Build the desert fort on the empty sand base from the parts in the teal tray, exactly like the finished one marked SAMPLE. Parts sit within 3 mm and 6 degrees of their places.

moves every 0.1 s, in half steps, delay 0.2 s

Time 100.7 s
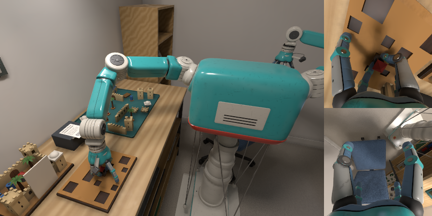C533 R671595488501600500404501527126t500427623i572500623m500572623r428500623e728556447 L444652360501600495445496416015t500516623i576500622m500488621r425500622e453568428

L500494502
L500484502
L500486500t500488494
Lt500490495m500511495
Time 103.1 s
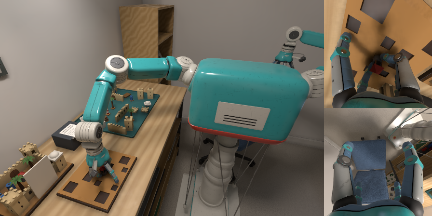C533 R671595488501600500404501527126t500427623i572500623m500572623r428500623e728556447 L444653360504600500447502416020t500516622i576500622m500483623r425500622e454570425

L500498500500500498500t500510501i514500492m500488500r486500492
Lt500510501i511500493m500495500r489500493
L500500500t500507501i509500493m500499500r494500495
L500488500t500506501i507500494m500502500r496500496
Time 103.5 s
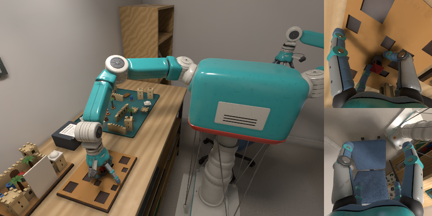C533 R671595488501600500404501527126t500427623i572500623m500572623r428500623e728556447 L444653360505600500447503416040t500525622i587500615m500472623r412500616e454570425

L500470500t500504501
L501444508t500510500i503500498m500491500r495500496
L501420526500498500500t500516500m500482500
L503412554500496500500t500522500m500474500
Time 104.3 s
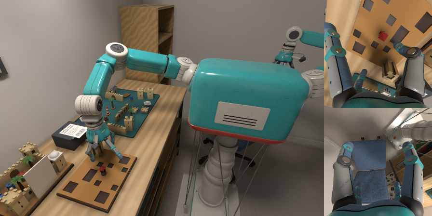C533 R671595488501600500404501527126t500427623i572500623m500572623r428500623e728556447 L444632374504600500450502413092t500554624i596500609m500448624r408500612e451560440

L506468624500488500500r496500496
L506474626500488500500i500500499
L507478628500488500500e542508626
L507482628502488500500i501500499
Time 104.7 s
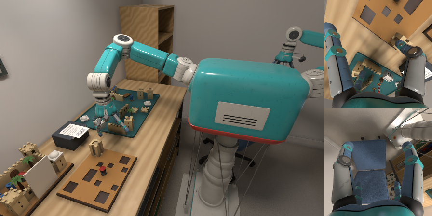C533 R671595488501600500404501527126t500427623i572500623m500572623r428500623e728556447 L445624401503600499458500409099t500556623i596500609m500444624r408500612e453556468

L507486628500488500500
L505490630500490500500
L507492630500490500500
L507494628502488500500
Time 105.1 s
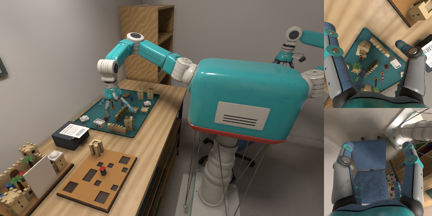C533 R671595488501600500404501527126t500427623i572500623m500572623r428500623e728556447 L446621429502600499466499406099t500556623i597500608m500444623r408500612e464558495

L507496628502488502500
L505500628500488502500
L505504628500488500500
L507508628500488500500e595528546
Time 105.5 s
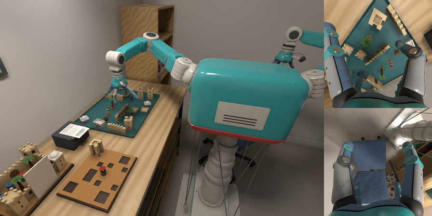C533 R671595488501600500404501527126t500427623i572500623m500572623r428500623e728556447 L447620457501600499474499403099t500556623i597500608m500444623r408500612e484561515

L507512628500488502500
L507516628502488502500
L504522626502488502500
L505530616500488500500
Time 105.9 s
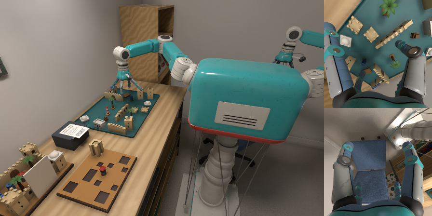C533 R671595488501600500404501527126t500427623i572500623m500572623r428500623e728556447 L448623485500600498483498402099t500556623i597500608m500444623r408500612e505566526

L503540604500490500500
L504544578502492502500
L502540544
L500526518
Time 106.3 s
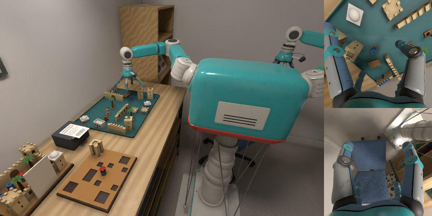C533 R671595488501600500404501527126t500427623i572500623m500572623r428500623e728556447 L448630509499600498490498401099t500556623i597500608m500444623r408500612e518572529

L499510504500500500500
hold
L500498498
hold
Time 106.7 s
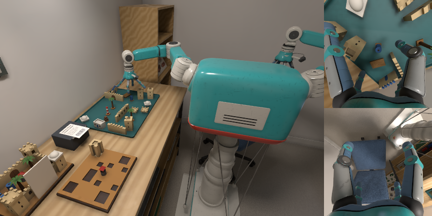C533 R671595488501600500404501527126t500427623i572500623m500572623r428500623e728556447 L448636513499600498492498400099t500556623i597500608m500444623r408500612e520576530

Lt500501500i499500501m500499500r497500497
Lt500505501i493500506m500495501r502500502
Lt500510501i485500511m500489501r511500507
Lt500514500i479500513m500486500r517500510
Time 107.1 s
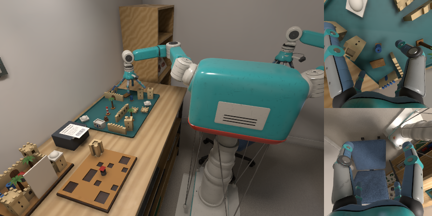C533 R671595488501600500404501527126t500427623i572500623m500572623r428500623e728556447 L448636513499600498491498400100t500557623i596500609m500443624r408500612e520576530

Lt500509500i482500511m500489499r516500509
Lt500507499i488500506
hold
hold
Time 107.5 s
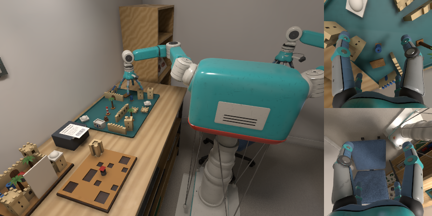C533 R671595488501600500404501527126t500427623i572500623m500572623r428500623e728556447 L448636513499600498491498400126t500570624i577500622m500429624r424500622e520576530

hold
Lt500491500i492500500m500508500r509500500
Lt500488500i488500500m500511500r513500500
Lm500511499
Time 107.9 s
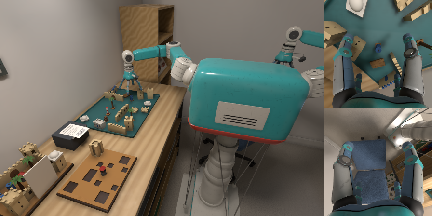C533 R671595488501600500404501527126t500427623i572500623m500572623r428500623e728556447 L448636513499600498491498400126t500573623i572500624m500428623r427500624e520576530

Lt500492499i490500499m500510499r509500499
Lt500494499i490500499m500511499r510500499
Lt500494500i489500500m500512500r511500500
Lt500494500i488500500m500513500r511500500
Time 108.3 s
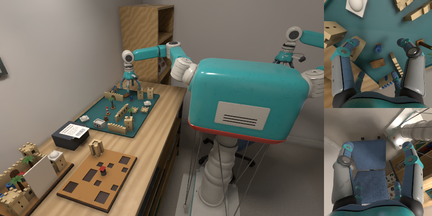C533 R671595488501600500404501527126t500427623i572500623m500572623r428500623e728556447 L448636513499600498491498400104t500559623i558500623m500442623r442500624e520576530

Lt500493500i488500500m500513500r512500500
Lt500492500i488500500m500512500r511500500
Lt500492500i488500500m500512500r512500500
Lt500492500i488500500m500512500r512500500
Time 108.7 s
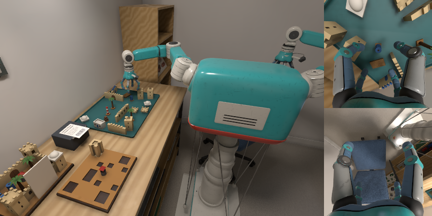C533 R671595488501600500404501527126t500427623i572500623m500572623r428500623e728556447 L448636513499600498491498400081t500551623i545500623m500457623r455500623e520576530

Lt500492500i488500500m500512500r512500500
Lt500488500i487500500m500512500r512500500
Lt500488500i494500500m500505500r506500500
Lt500488500i494500500m500505500r506500500
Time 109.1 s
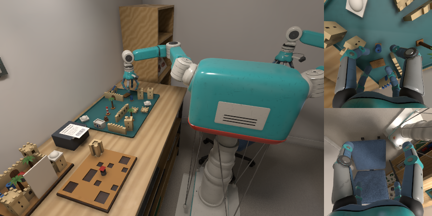C533 R671595488501600500404501527126t500427623i572500623m500572623r428500623e728556447 L448636513499600498491498400058t500542623i531500623m500470623r468500623e520576530

Lt500488500r504500500
Lt500498499i492500498m500507498r507500498
Lt500498500i499500500m500501500r502500500
Lt500498499i497500499m500503499r503500499
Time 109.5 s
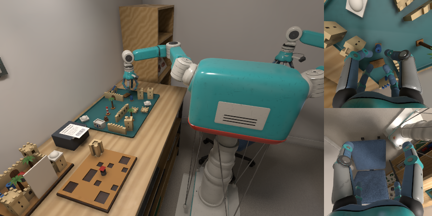C533 R671595488501600500404501527126t500427623i572500623m500572623r428500623e728556447 L448636513499600498491498400038t500527623i524500623m500476623r475500623e520576530

Lt500493499i494500498m500506498r507500498
Lt500501500i501500500m500499500r501500500
Lt500498499i497500499m500503499r504500499
Lt500500501i505500501m500495502r496500501
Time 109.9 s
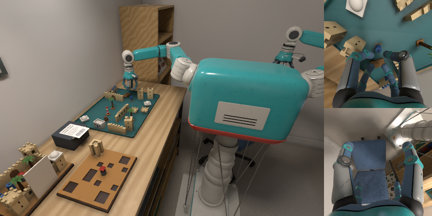C533 R671595488501600500404501527126t500427623i572500623m500572623r428500623e728556447 L448636513499600498491498400029t500523622i519500622m500481622r480500622e520576530

Lt500499501r496500501
Li504500501
hold
hold
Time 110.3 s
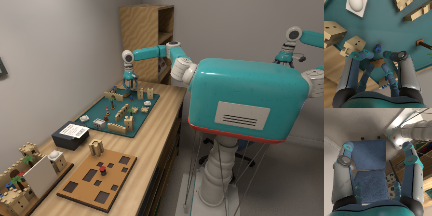C533 R671595488501600500404501527126t500427623i572500623m500572623r428500623e728556447 L448636513499600498491498400033t500524623i523500622m500477623r478500623e520576530

L500500498
L499504496500502498500
L498514496502504498500
L498528496502504500500
L499548496
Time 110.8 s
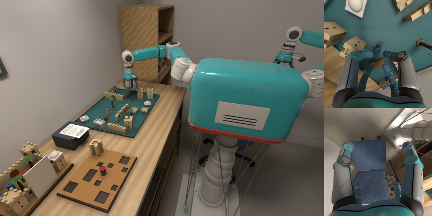C533 R671595488501600500404501527126t500427623i572500623m500572623r428500623e728556447 L448636513499600498490498400034t500524623i524500623m500476623r477500623e519576530

L500560498
L500552500
L500534498t500495500i496500500m500505500r504500500
L500518498r505500500
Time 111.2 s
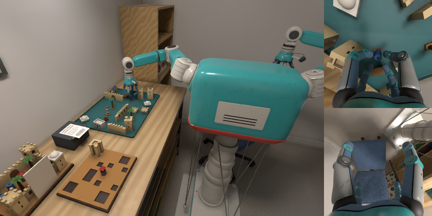C533 R671595488501600500404501527126t500427623i572500623m500572623r428500623e728556447 L448647513499600499489499401034t500524623i524500623m500476623r477500623e518581530

L500510500t500494500i495500500m500506500
L500504500t500494500i495500500m500506500r505500500
Lt500495500i495500500m500506500r505500500
Lt500495500i495500500m500506500r505500500
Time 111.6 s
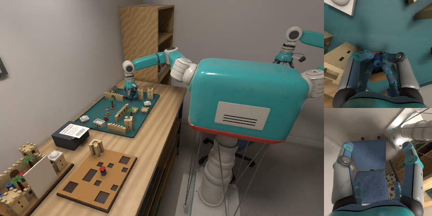C533 R671595488501600500404501527126t500427623i572500623m500572623r428500623e728556447 L448652513499600499489499401024t500518623i520500623m500481623r481500623e518584530

Lt500494500i495500500m500506500r505500500
Lt500499499i495500500m500501499r505500500
Lt500497499i498500499m500505498r503500499
Lt500494496i493500496m500510495r508500496
Lt500490495i488500493m500515492r512500493
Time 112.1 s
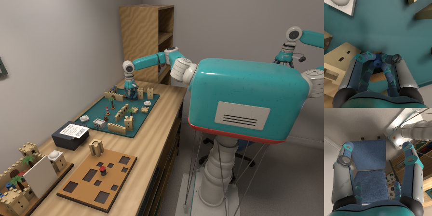C533 R671595488501600500404501527126t500427623i572500623m500572623r428500623e728556447 L448652513499600499489499401017t500515624i515500624m500484624r485500624e518584530

L500494498t500489494i487500492m500516491r514500492
L500478498t500490495i487500494m500516492r513500493
L499458492i488500494
L499438464500496500500
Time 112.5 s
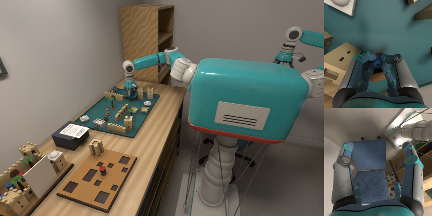C533 R671595488501600500404501527126t500427623i572500623m500572623r428500623e728556447 L448651513499600499489499401014t500513623i514500622m500486623r486500623e518584530

L497428430500492500500
L497436402500488498500
L497450385500486498500
L496462375500484500500
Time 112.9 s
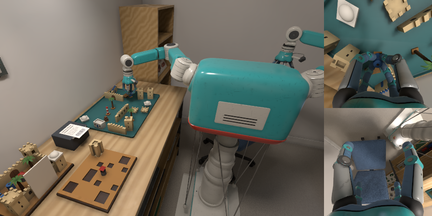C533 R671595488501600500404501527126t500427623i572500623m500572623r428500623e728556447 L448638503499600499493499400014t500513623i514500623m500486624r486500623e517578530

L497470371498484500500
L497476371498484498500
L497480371500484498500
L497486369500484500500
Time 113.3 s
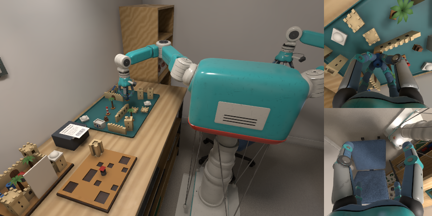C533 R671595488501600500404501526126t500427623i572500623m500572623r428500623e728556447 L448631476500600499505499400014t500513623i514500623m500486624r486500623e504573527

L497488369498484500500
L497492369498484500500
L497494369498484500500
L497498369498484500500
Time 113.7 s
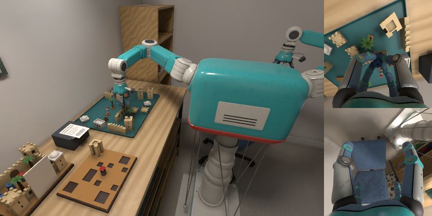C533 R671595488501600500404501526126t500427623i572500623m500572623r428500623e728556447 L448628449500600499517499401014t500513623i514500623m500486624r486500623e483571516

L497500369500484500500
L497504369500484500500
L497506369498484498500
L497512371498484500500
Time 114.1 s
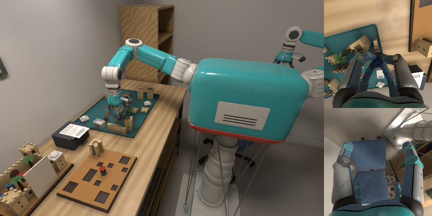C533 R671595488501600500404501526126t500427623i572500623m500572623r428500623e728556447 L448628421501600499528499404014t500513623i514500623m500486624r486500623e462566495

L497516371498484500500
L498522373498484500500
L496528377498484500500
L498542391498486500500
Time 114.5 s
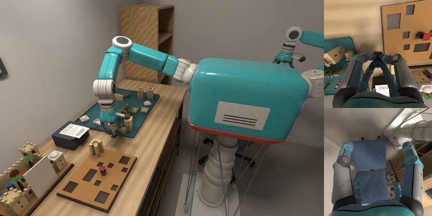C533 R671595488501600500404501526126t500427623i572500623m500572623r428500623e728556447 L448631393501600498539498408014t500513623i514500623m500486624r486500623e452558467

L499550411498488500500
L499550448498492500500
L499540480
L499522496
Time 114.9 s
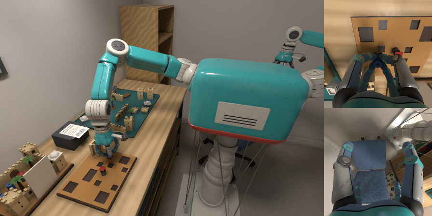C533 R671595488501600500404501526126t500427623i572500623m500572623r428500623e728556447 L448641371502600498548497412014t500513623i514500623m500486624r486500623e452556440

hold
hold
hold
L500502498500500502500
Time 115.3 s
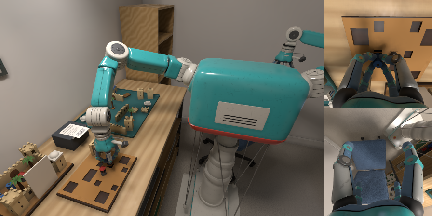C533 R671595488501600500404501527126t500427623i572500623m500572623r428500623e728556447 L448645370502600497549497413014t500513623i514500623m500486624r486500623e453558435

L500508498502498504500
L500508498502498504500
L500508498
L500512500
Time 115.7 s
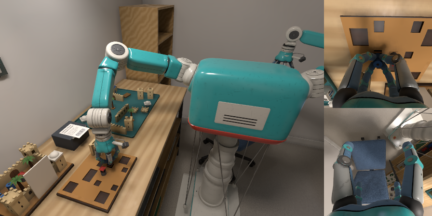C533 R671595488501600500404501527126t500427623i572500623m500572623r428500623e728556447 L448647370500600498549498413014t500513623i514500623m500486624r486500623e453558434

L500514500
L500510500
hold
hold
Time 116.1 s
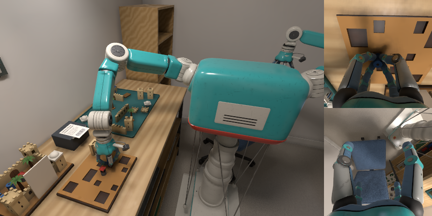C533 R671595488501600500404501527126t500427623i572500623m500572623r428500623e728556447 L448649370500600498549499413014t500513623i514500623m500486624r486500623e453559433

Lt500493497i491500496m500511495r510500495
Lt500497499i497500499m500504499r503500499
Lt500501500i501500500m500499500r499500500
Lt500502500i502500500m500498500r498500500
Lt500503500i503500500m500497500r497500500
Lt500504500i504500500m500496500r496500500
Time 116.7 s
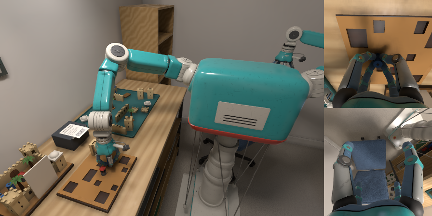C533 R671595488501600500404501527126t500427623i572500623m500572623r428500623e728556447 L448649370500600498549499413017t500515624i515500623m500485624r485500623e453559433

Lt500508499i509500500m500492499r492500500
Li506500500
hold
Lt500502500m500498500
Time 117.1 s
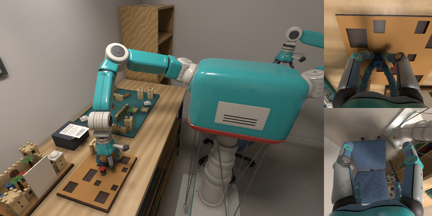C533 R671595488501600500404501527126t500427623i572500623m500572623r428500623e728556447 L448650370500600498549499413028t500521623i521500623m500480623r480500623e453559433

L500494500
L500478500
L500458502t500496500i497500500m500503500r503500500
L494442517t500497499i495500498m500505498r505500498
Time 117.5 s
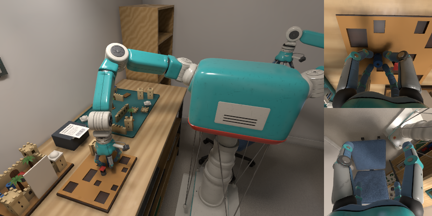C533 R671595488501600500404501527126t500427623i572500623m500572623r428500623e728556447 L448649370500600498549499413034t500524623i523500623m500476623r476500623e453559433

L489434540t500498500i497500500m500503500r503500500
L479440575t500498500i497500499m500504499r504500499
L471450605502502500500t500495498i493500497m500507497r507500497
L465462621t500499500i499500500m500501500r501500500
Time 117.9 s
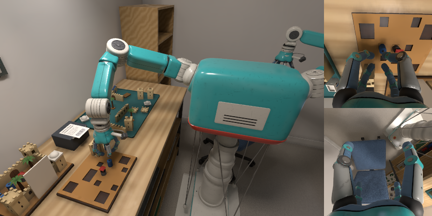C533 R671595488501600500404501527126t500427623i572500623m500572623r428500623e728556447 L447637376500600498549498413028t500521623i520500622m500480622r480500622e452556441

L464472624t500497499i495500499m500505499r505500499
L466480623500500500500t500502501i504500502m500496502r496500502e522534626
L466486625t500502501e532538621
L464490628e541534612
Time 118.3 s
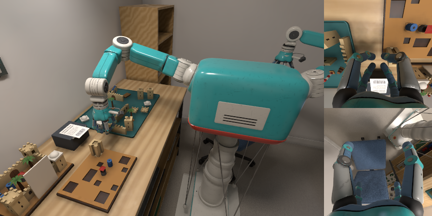C533 R671595488501600500404501527126t500427623i572500623m500572623r428500623e728556447 L439630401499600498549499413021t500518622i516500621m500484621r484500622e452559468

L464492626502502500500e547528599
L464498626
L464500626500502500500
L464504628
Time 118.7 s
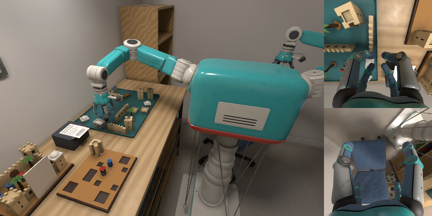C533 R671595488501600500404501527126t500427623i572500623m500572623r428500623e728556447 L431628429499600498548499412027t500520623i520500623m500480623r480500623e461566492

L464508626
L467516615
L471522601
L479524569
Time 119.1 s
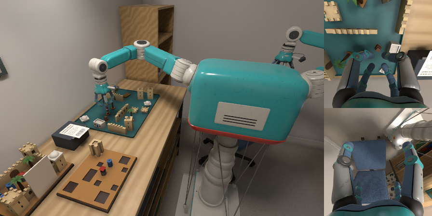C533 R671595488501600500404501527126t500427623i572500623m500572623r428500623e728556447 L422630456499600498547498412027t500520623i520500623m500480623r480500623e472570508

L489522540
L496514515
L499504504
hold
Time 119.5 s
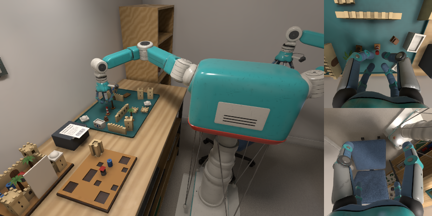C533 R671595488501600500404501527126t500427623i572500623m500572623r428500623e728556447 L419635469499600498547498412027t500520623i520500623m500480623r480500623e477572512

hold
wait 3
L498498498
hold
L500498498
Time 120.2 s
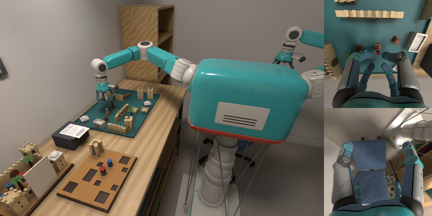C533 R671595488501600500404501527126t500427623i572500623m500572623r428500623e728556447 L418635469499600498547499412027t500520623i520500623m500480623r480500623e477573513

hold
hold
L500510498500500498500
L500526498
L498544498500498500500
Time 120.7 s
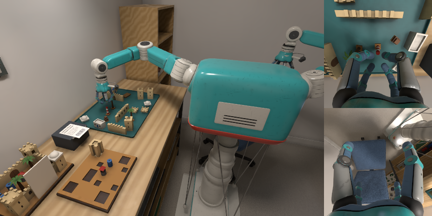C533 R671595488501600500404501527126t500427623i572500623m500572623r428500623e728556447 L418636469499600498547499412027t500520623i520500623m500480623r480500623e477572512

Re500500500 L500554498e494528497
L500546498
L500532500t500496500i497500500m500503500r504500500
L500518500i496500500m500504500
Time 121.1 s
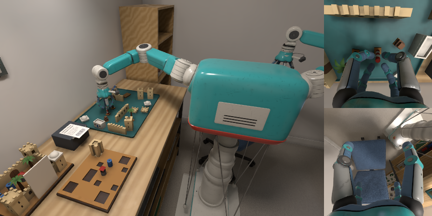C533 R671595488501600500404501526126t500427623i572500623m500572623r428500623e728556447 L418645469500600498548498412027t500520623i520500623m500480623r480500623e476576512

L500508498t500495500r504500500
L500502498t500495500i496500500m500504500r505500500
Lt500496500i496500500m500504500r505500500
Lt500496500i496500500m500504500r505500500
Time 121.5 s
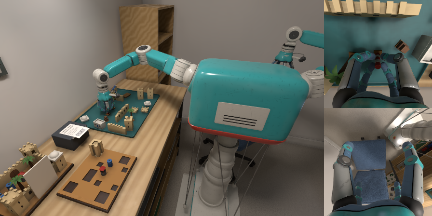C533 R671595488501600500404501527126t500427623i572500623m500572623r428500623e728556447 L418649469499600498548498412019t500516623i517500623m500483623r483500623e475578511

L500498500t500496500i496500500m500505500r505500500
Lt500496500i496500500m500505500r505500500
Lt500495500i495500500m500505500r505500500
Lt500499499i499500499m500501499r502500499
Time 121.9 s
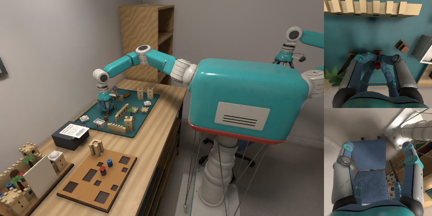C533 R671595488501600500404501527126t500427623i572500623m500572623r428500623e728556447 L418649469499600498548498412010t500511623i513500623m500487623r489500623e475578511

Lt500496497i494500496m500506496r507500496
L500496500t500493495i489500494m500512493r512500493
L500478498t500491495i487500493m500514492r514500492
L503458492500498500500m500513493
L512440468500488500500
